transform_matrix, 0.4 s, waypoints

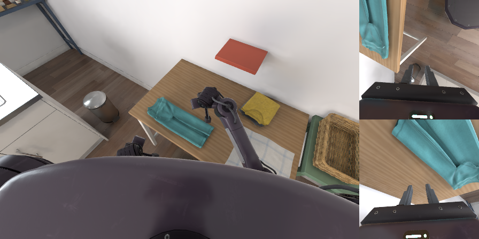R 526 -62 151, 46 5 -89, -31 95 -11, 34. L 275 227 106, 41 20 -89, -90 26 -35, 30. Base. Camera 117 8 728, 46 5 -88, 10 -99 0
right matrix: -0.832 -0.307 0.462 0.526 -0.321 0.946 0.050 -0.062 -0.452 -0.107 -0.886 0.151; gripper: 0.034
left matrix: -0.160 -0.900 0.405 0.275 -0.945 0.258 0.200 0.227 -0.284 -0.351 -0.892 0.106; gripper: 0.030
base: 0.000 0.000 0.000

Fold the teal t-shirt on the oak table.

right matrix: -0.953 0.218 0.209 0.488 0.222 0.975 -0.001 -0.131 -0.204 0.045 -0.978 0.113
left matrix: -0.160 -0.900 0.405 0.275 -0.945 0.258 0.200 0.226 -0.285 -0.351 -0.892 0.106
